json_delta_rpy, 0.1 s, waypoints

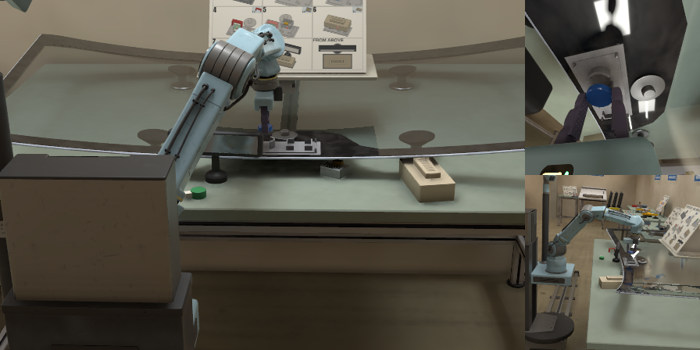R 602 -231 960, 0 -1 -100, 100 1 0, 34. Base. Camera -1383 -353 1632, 92 6 -38, 6 -100 -1

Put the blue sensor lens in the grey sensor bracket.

{"arm": {"position": {"x": -0.1, "y": -0.1, "z": -13.1}, "rotation": {"roll": 0.0, "pitch": -0.1, "yaw": 0.7}, "grip": 0.36}, "base": {"forward": 0.0, "left": -0.4, "turn_left": 0.0}}
